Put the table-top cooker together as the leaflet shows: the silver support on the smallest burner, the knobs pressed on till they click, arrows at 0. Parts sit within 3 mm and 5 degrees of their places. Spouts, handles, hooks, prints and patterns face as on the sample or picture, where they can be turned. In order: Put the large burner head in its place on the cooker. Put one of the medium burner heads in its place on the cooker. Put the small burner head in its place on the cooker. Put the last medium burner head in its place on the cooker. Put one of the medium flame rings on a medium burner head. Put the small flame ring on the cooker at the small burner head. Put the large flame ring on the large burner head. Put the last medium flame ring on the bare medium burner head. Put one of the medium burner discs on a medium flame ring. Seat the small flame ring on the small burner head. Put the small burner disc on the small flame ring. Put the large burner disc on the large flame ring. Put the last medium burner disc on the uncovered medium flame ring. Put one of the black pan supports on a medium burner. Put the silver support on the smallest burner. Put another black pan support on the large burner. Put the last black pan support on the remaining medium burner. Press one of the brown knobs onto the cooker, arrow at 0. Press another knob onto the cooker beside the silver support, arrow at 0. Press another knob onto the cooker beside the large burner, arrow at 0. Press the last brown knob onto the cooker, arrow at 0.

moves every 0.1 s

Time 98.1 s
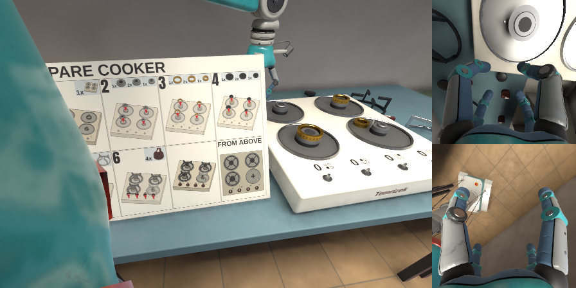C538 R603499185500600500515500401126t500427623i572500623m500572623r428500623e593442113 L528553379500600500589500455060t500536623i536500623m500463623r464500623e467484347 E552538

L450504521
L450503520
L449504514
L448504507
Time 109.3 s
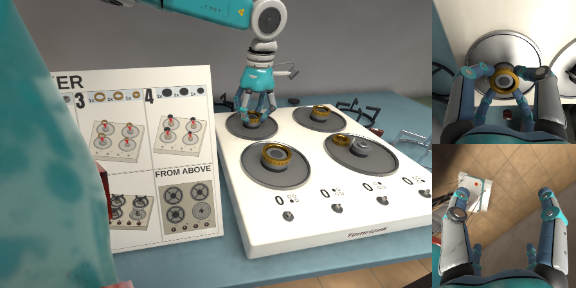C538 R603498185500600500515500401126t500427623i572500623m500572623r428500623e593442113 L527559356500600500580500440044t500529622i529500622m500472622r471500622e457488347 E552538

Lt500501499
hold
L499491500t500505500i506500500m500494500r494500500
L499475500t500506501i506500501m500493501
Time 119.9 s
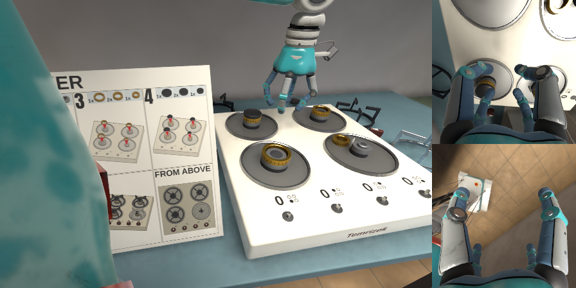C538 R603498185500600500515500401126t500427623i572500623m500572623r428500623e593442113 L546548348500600500589500455050t500531623i532500623m500468624r469500623e472485345 E552538

L548504480501488500500
L548505480501488500500
L549505480500488500500
L545505482500489499500
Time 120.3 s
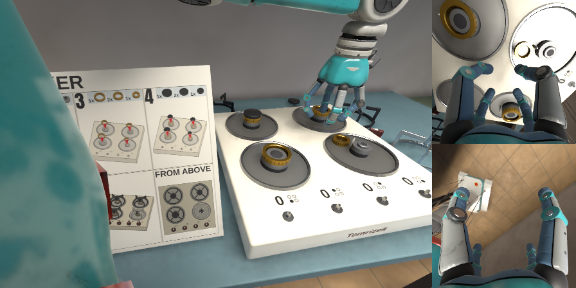C538 R603498185500600500515500401126t500427623i572500623m500572623r428500623e593442113 L568551339499600499596500471050t500531623i532500623m500468624r469500623e494488334 E552538

L539505485501490499500
L527504489501493499500
L512501495
hold
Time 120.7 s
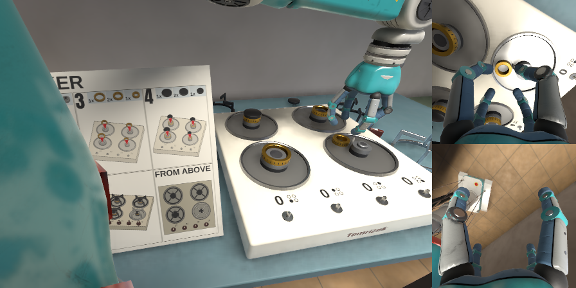C538 R603498185500600500515500401126t500427623i572500623m500572623r428500623e593442113 L578553335500600500598500480050t500531623i532500623m500468624r469500623e507488323 E552538

L498499501500500500500
hold
hold
L500505500500503500500
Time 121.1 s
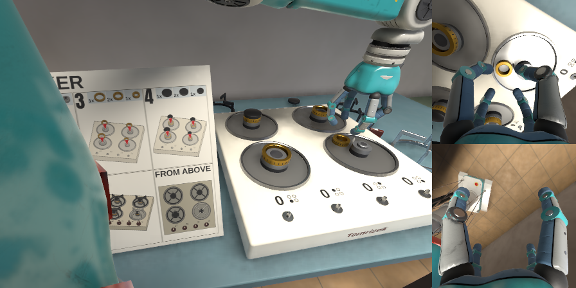C538 R603498185500600500515500401126t500427623i572500623m500572623r428500623e593442113 L578553336500600500598500479050t500531623i532500623m500468624r469500623e507488323 E552538

L500513500500505500500
L500518499
L499520500t500497500i497500500m500503500r503500500
L499516500t500494498i491500497m500510497r509500497
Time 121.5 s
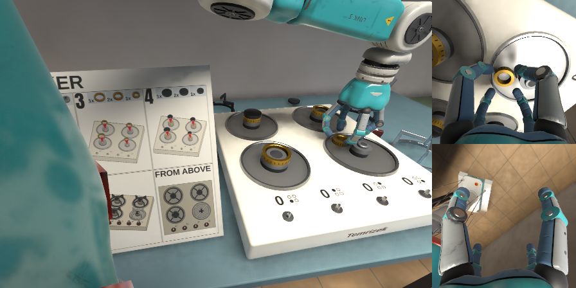C538 R603498185500600500515500401126t500427623i572500623m500572623r428500623e593442113 L578562336500600500597500475047t500530623i530500623m500470624r470500623e509491320 E552538

L499510500t500498500i498500500m500502500r502500500
L500504499
Lm500497501
L499500500m500497501
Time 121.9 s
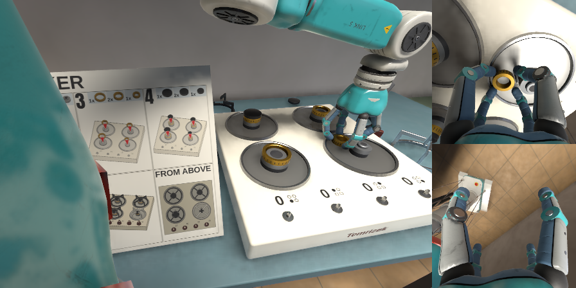C538 R603498185500600500515500401126t500427623i572500623m500572623r428500623e593442113 L578563336500600500597500475042t500529623i526500622m500473623r472500623e510492318 E552538

L498500500500501500500t500496500i498500501m500503500r504500500
Lt500489500i492500501m500504500r510500500
L498500501500500500500t500492500i496500500r510500500
Lt500495500i495500500m500504500r505500500
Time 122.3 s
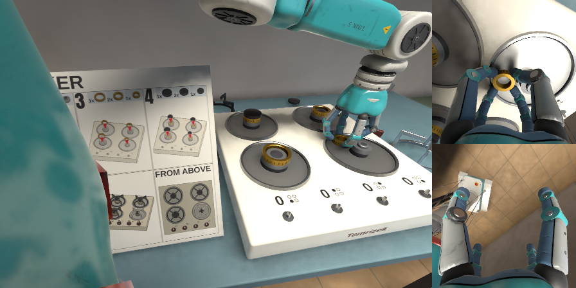C538 R603498185500600500515500401126t500427623i572500623m500572623r428500623e593442113 L578563336500600500597500474033t500522624i523500623m500476623r477500624e510493318 E552538

Lt500493497i490500496m500510497r510500496
L499500500t500480489i471500484m500528485r528500483
Lt500470479i460500468m500540470r540500468
Lm500539470
Lt500470478i459500466m500541467r541500466
Lt500474483i464500474m500536475r536500474
